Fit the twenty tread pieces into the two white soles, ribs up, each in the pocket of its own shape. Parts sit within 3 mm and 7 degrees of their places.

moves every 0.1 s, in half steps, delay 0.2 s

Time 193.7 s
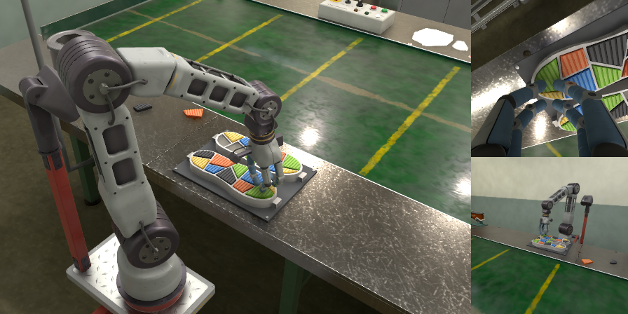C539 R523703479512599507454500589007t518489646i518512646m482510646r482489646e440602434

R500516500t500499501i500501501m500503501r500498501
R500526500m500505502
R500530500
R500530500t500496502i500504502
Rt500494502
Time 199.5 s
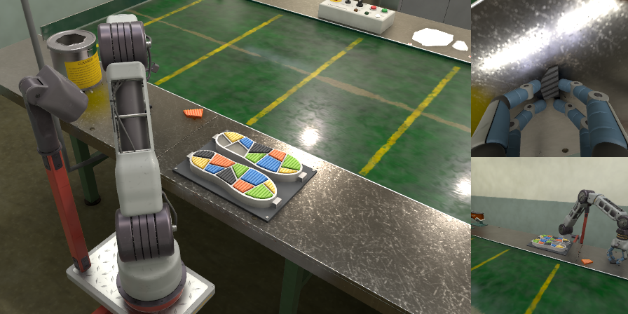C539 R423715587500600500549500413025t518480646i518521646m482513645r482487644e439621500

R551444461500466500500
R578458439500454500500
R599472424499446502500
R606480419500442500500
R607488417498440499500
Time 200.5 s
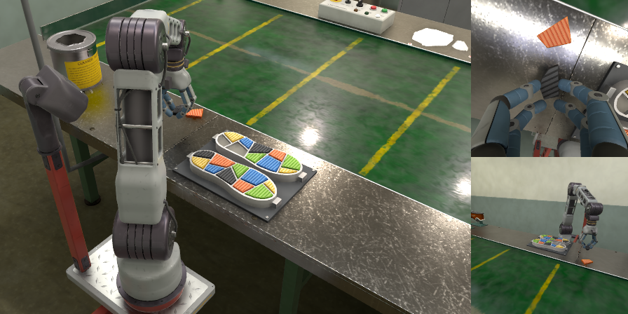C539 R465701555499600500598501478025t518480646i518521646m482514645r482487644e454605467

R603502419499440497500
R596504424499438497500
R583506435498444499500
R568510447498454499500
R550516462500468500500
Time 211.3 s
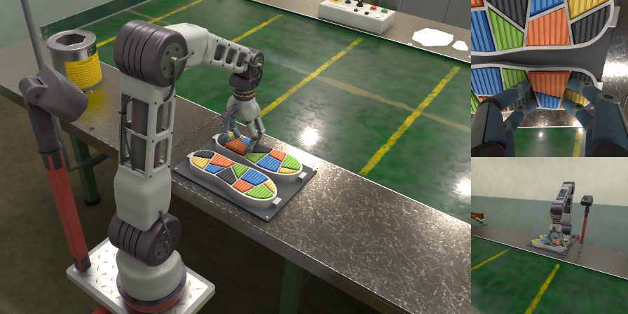C539 R509705527500600500421500561060t518462647i518538647m482529646r482470646e462603456

Rt500502500i500498500
Ri500497500
hold
R499498502501500498500t500503500i500497500m500496500r500504500
R497496501504500498500t500506500i500494500m500493500r500507500
R497496501505500496500t500509500i500492500m500490500r500510500
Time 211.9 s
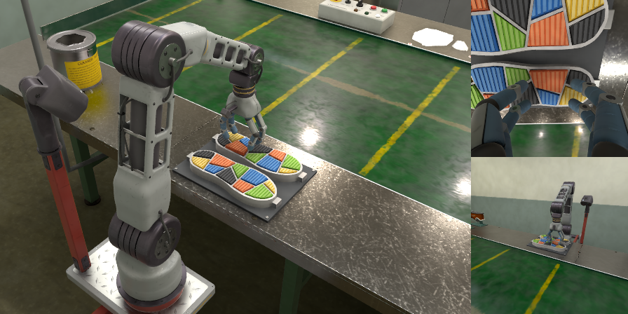C539 R509703527500600500421500561066t518459647i518541647m482540647r482460647e461603455

R497498501506500494500t500510500i500490500m500489500r500511500
R498500499506500494500t500511500i500489500m500488500r500512500
R498500499508500495500t500511500i500488500m500488500r500512500
R500500500506500497500t500511500i500488500m500488500r500512500
R500500500508500495500t500511500i500488500m500488500r500512500
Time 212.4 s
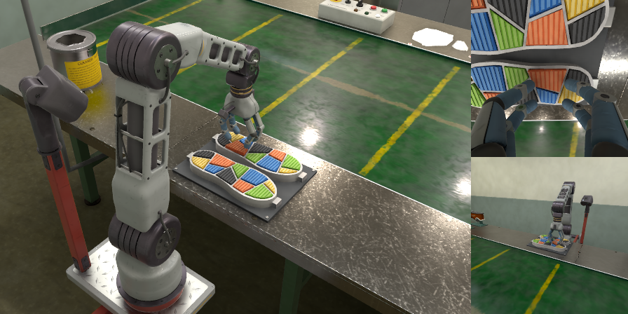C539 R509702528504600504421500561043t518471647i518530647m482527647r482473647e459602453

R499500497506500494500t500508500i500488500m500494500r500506500
R498500499506500494500t500506500i500494500m500494500r500506500
R498500499504500498500t500502499m500498499r500502499
R500500500t500506497i500492496m500489496r500511496
R500502500t500502500i500498500m500499500r500501500
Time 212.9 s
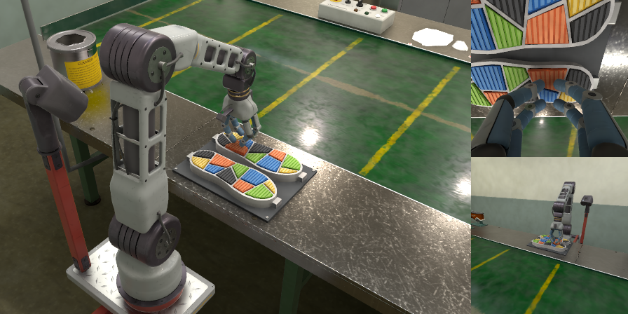C539 R509702528508599510421500561011t518486647i518513647m482513647r482486647e457602449

R500504500t500503499i500494498m500495498r500505498
R500508500t500508497i500487495m500488495r500512495
R500516500t500499501i500502501m500503501r500497501
R500526500
R500532500
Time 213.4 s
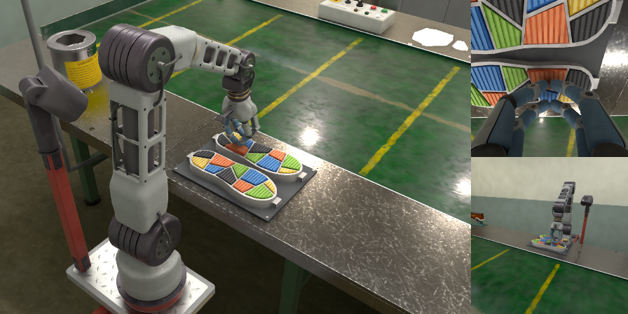C539 R509703528508599511421500561000t518492645i518506644m482506645r482494645e457602449

R500528500t500497502r500498501
Rt500496502i500503502
Rt500495503i500503503
Rt500494503i500504503
Rt500494504
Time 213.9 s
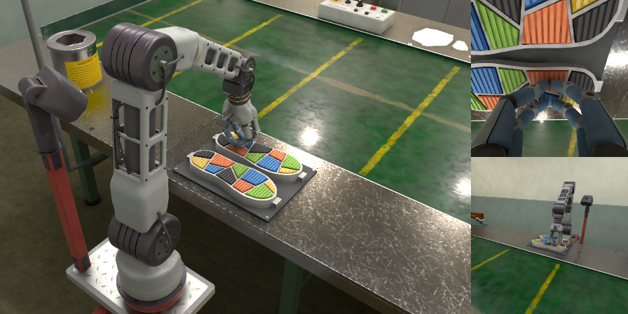C539 R509706528508599510421500561001t519492644i518509645m482511646r482489647e458602451

R500524500t500490504i500508504m500503500r500497500
R501506498t500485504i500513504m500506500r500494500
R501482498500500500500t500479504i500518504m500509500r500491500
R502446497495500504500t500474503i500524503m500511500r500489500
R506414494488500509500t500486500i500516500m500512500r500488500
R511392486478500517500t500495498i500508498m500512500r500488500
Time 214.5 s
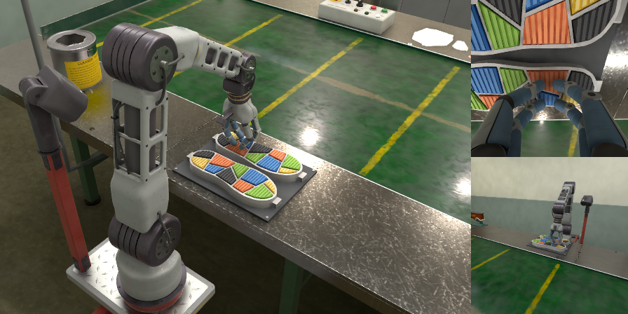C539 R509705527507599509421500561021t519480648i518517648m482516646r482484647e458602450

R516386477471500522500t500498498i500505498m500512500r500488500
R521390468469500526500t500495499i500507499m500512500r500488500
R524404463467500525500t500492500i500509500m500512500r500489500
R524424463471500522500t500490500i500511500m500512500r500489500
R519442467475500518500t500489500i500511500m500511500r500488500
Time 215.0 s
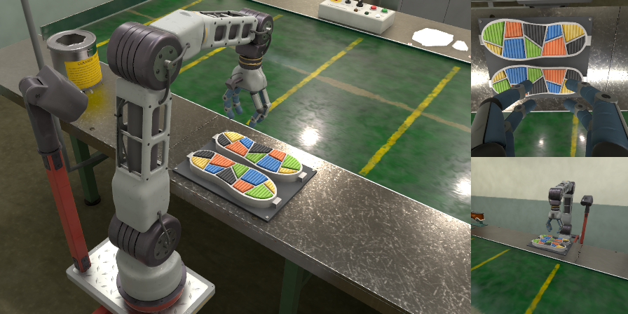C539 R512677521490599488421500561056t519464646i518536646m482535647r482465647e463603455

R514458473483500513500t500489500i500512500m500511500r500488500
R510474483490500508500t500489500i500512500m500511500r500488500
R505486491t500489500i500512500m500512500r500489500
R502496497t500489500i500511500m500512500r500489500
Rt500489500i500511500m500512500r500489500
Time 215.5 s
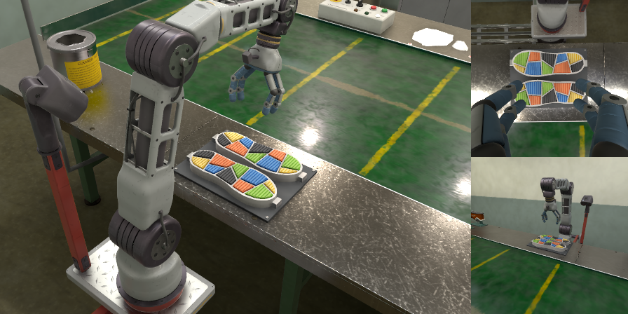C539 R515665514479594474421500561087t519448647i518551647m482551647r482449647e467604459

Rt500489500i500511500m500511500r500488500
Rt500492501i500511500m500511500r500489500
Rt500494500i500508499r500492499
Rt500496500i500504500m500504500
hold
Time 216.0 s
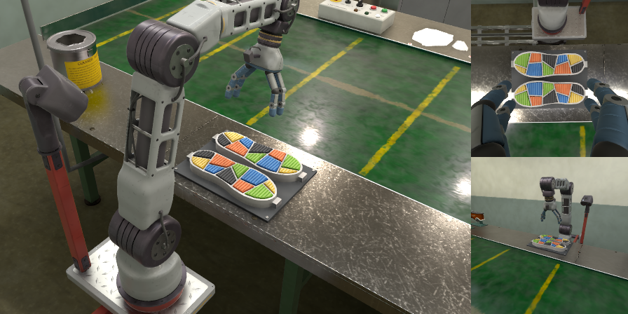C539 R515665514479594473421500561124t519430647i518570647m482570647r482430647e467604459

Rr500499500
hold
hold
hold
hold
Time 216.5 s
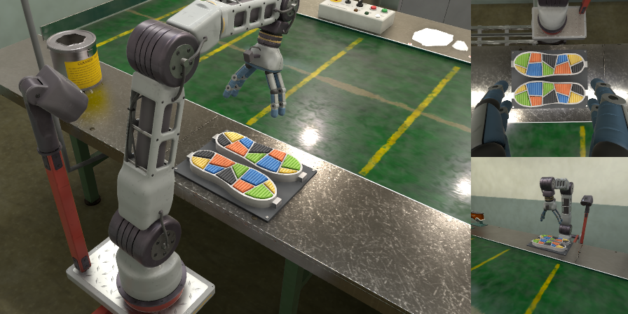C539 R515665514479594473421500561126t519426647i518574647m482574647r482426646e467604459

hold
hold
hold
hold
hold
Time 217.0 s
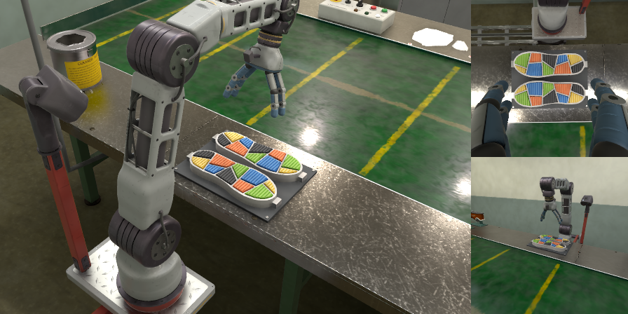C539 R515665514479594473421500561126t519426647i518574647m482574647r482426647e467604459

done
